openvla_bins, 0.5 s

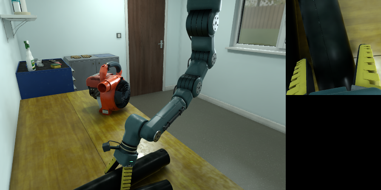R -103 328 715, -35 94 6, -59 -27 76, 92. Camera 584, 0 -94 -34

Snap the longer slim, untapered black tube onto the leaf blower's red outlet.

128 128 128 128 128 128 116
